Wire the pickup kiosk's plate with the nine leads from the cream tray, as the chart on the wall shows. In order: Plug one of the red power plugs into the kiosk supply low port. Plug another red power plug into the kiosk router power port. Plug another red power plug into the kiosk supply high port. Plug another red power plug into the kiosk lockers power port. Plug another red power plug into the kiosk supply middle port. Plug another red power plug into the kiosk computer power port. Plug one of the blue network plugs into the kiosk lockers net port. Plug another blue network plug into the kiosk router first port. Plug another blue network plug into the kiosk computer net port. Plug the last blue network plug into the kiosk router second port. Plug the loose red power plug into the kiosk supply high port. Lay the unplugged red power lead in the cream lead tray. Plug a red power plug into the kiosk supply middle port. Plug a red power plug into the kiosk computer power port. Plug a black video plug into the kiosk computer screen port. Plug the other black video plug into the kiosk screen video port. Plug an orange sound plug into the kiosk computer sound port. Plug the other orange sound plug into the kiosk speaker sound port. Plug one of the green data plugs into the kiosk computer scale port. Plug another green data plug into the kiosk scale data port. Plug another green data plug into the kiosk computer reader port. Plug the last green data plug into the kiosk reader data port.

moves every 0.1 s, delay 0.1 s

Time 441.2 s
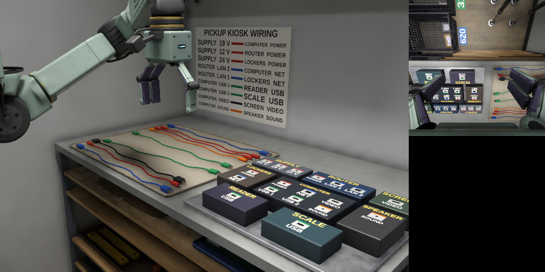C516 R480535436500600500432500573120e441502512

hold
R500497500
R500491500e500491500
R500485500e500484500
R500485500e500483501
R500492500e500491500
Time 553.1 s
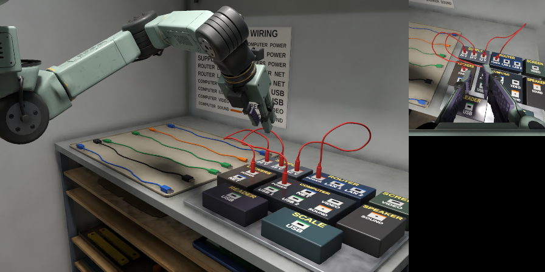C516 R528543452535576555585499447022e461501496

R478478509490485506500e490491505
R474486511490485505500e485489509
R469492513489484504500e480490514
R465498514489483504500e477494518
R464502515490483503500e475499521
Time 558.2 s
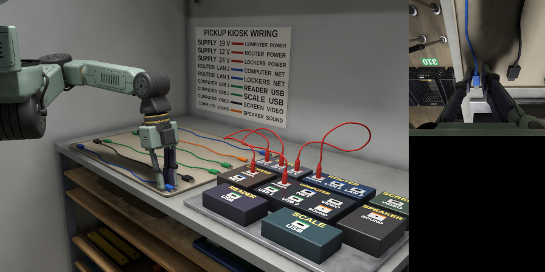C516 R472591475512598487573500568016e389528531

hold
hold
hold
hold
R499492500501501501500
R498483501501504501500
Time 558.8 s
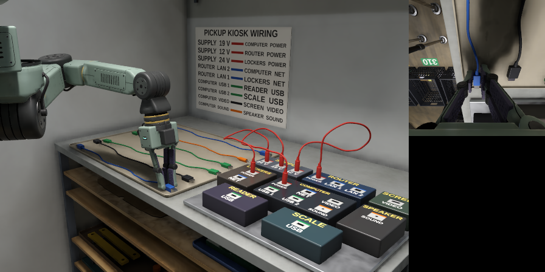C516 R472591475512599487574500568014e389528531

R499474502502507502500e504489499
R499469502504509503500
R499465501506511505500
R500461500508514506500
R501460499509515506500
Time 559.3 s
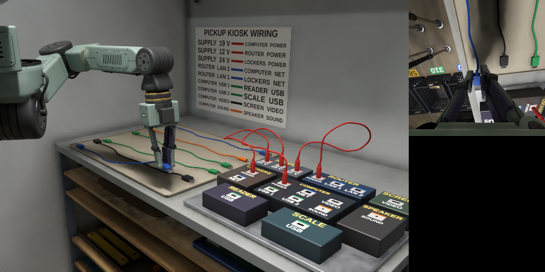C516 R471575476505600493583500556014e392519530

R503460498510515505500e526470490
R507458497511515505500e529470488
R511456495512516505500e532467485
R515456492512516504500e534466481
R518458489512515503500e534468478
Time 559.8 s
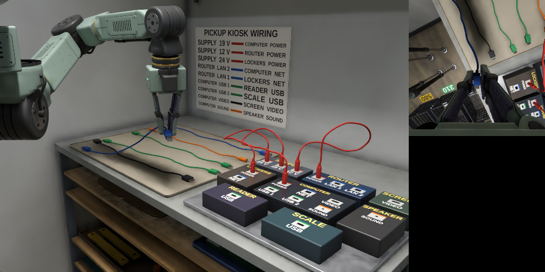C516 R475553474496599513595500530014e406503525

R524463486512515503500
R529471484513515502500
R535479482513515501500e547485474
R537486480513515500500e551497476
R537492480513515499500e545497475
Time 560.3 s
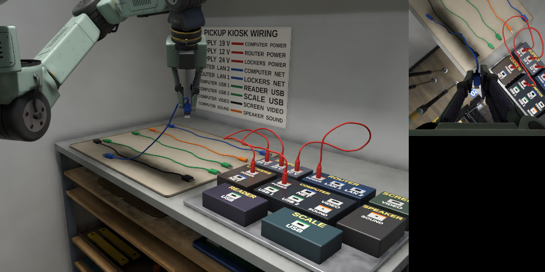C516 R490536466498594535600501503014e426489512

R533495483513515498500e533493474
R527497488513515497500e523495480
R521501492513516496500e516498487
R513506498512515496500e508500494
R508509501511515496500e502501499
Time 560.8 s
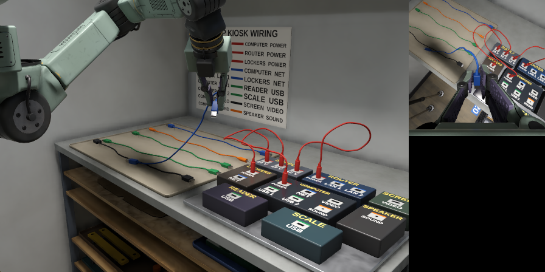C516 R504535459514582555597500475014e444487501

R507511502512515495500e500501501
R506514502512514495500e500501501
R506519501512514494500e504507502
R506522501512514493500e510517506
R506525501513513492500e511516504
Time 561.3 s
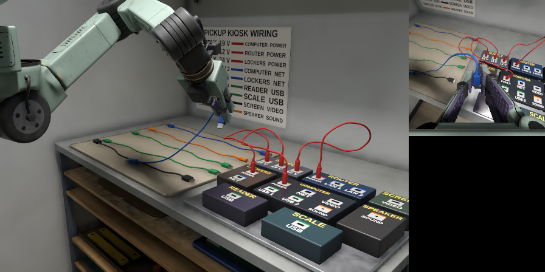C516 R508543460537567565587500451014e445488501

R506528501513512491500e510509499
R505527501512512491500
R505527501511512491500e511510498
R506527502510510490500e515514498
R508527503510509490500
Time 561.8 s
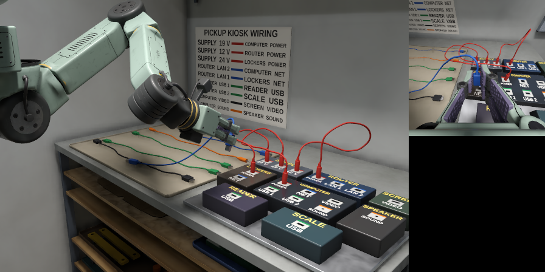C516 R511557461560543567574500433014e451494500

R508523503509507491500
R508521504507505492500
R508516505506502494500
R507512504505500496500
R504507502
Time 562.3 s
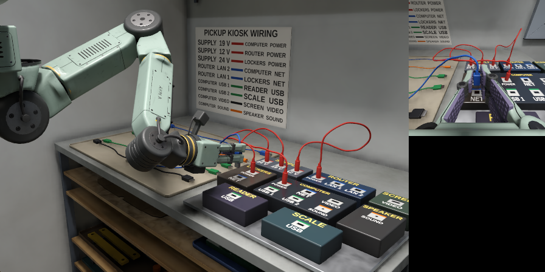C516 R515568463571523566568500427014e460501496

R501503501500500499500
hold
hold
R501504500
R501508500
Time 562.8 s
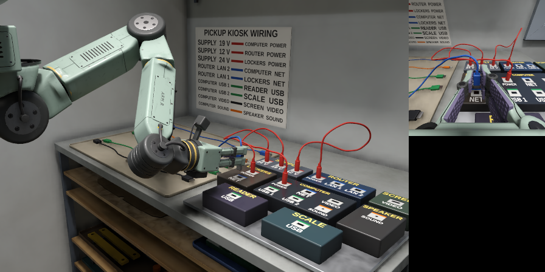C516 R516569464572522566568500427014e462503496

R501509500
R501508500
R500506501
R500504501
R501503500
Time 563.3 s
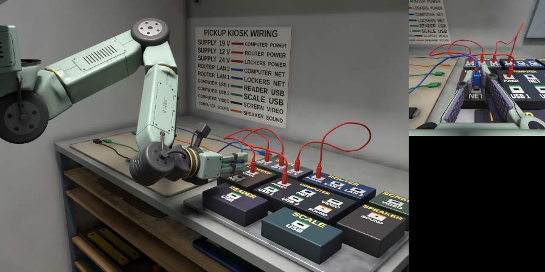C516 R516573464572522566568500427014e464506495

R501503500
R500503500
R499504500
R499506499500500501500
R499506499
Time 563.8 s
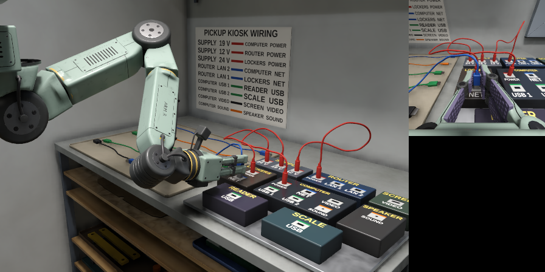C516 R516575464572521567568500427014e465507495

R499505499499500501500
hold
hold
R500505499
R500506499499500502500
R500507499498500502500
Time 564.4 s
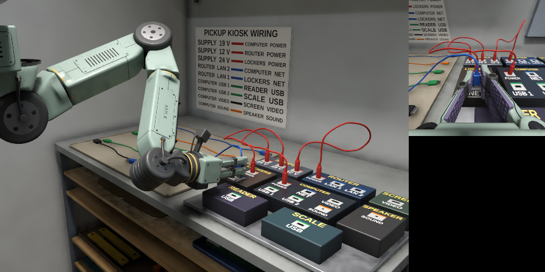C516 R516576464571521567568500427014e465508495

R500508500
R500509500498500503500
R501511500
R501512500
R501511500498500503500
